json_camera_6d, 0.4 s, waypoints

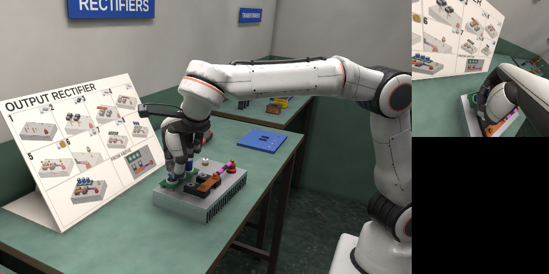R -82 92 856, -9 93 36, -28 -37 88, 0, tips 24 56 152, 27 73 154, 9 61 100, -14 57 89, -31 56 80. Base. Camera 476, 6 -93 -36
{"arm": {"position": [-0.082, 0.092, 0.856], "rotation": [-0.956, 0.025, -0.292, -0.280, -0.372, 0.885], "gripper": 0.000, "thumb": [0.024, 0.056, 0.152], "index": [0.027, 0.073, 0.154], "middle": [0.009, 0.061, 0.100], "ring": [-0.014, 0.057, 0.089], "little": [-0.031, 0.056, 0.080]}, "base": [0.000, 0.000, 0.000]}

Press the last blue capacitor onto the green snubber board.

{"arm": {"position": [-0.079, 0.108, 0.862], "rotation": [-0.958, 0.039, -0.282, -0.277, -0.363, 0.890], "gripper": 0.000, "thumb": [0.025, 0.064, 0.151], "index": [0.028, 0.066, 0.153], "middle": [0.009, 0.062, 0.099], "ring": [-0.014, 0.058, 0.088], "little": [-0.030, 0.057, 0.080]}, "base": [0.000, 0.000, 0.000]}
